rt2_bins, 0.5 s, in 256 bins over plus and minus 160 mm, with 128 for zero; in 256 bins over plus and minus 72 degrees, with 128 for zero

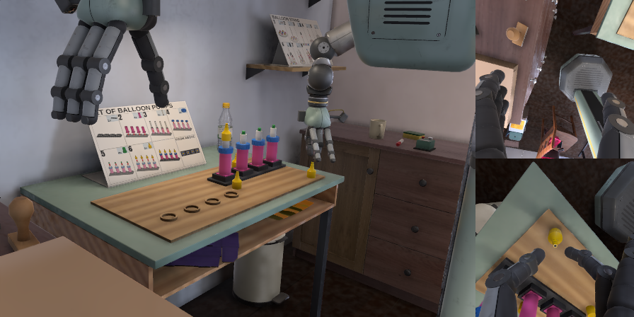R 345 -482 84, 0 0 -100, -63 78 0, 26, tips 0 -23 145, 23 99 133, 0 21 147, -23 103 129. L 333 353 324, 0 0 -100, 0 -100 0, 126, tips 0 76 145, 23 -74 147, 0 -74 147, -23 -74 147. Base. Camera -34 743 398, 45 -86 -26, -88 -47 5

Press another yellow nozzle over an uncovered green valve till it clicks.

0 127 128 121 128 128 128 203 128 129 128 128 128 128 128 127 128 128 128 128 128 128 128 128 128 128 0 128 128 128 128 128 128 128 128 128 128 128 128 128 128 128
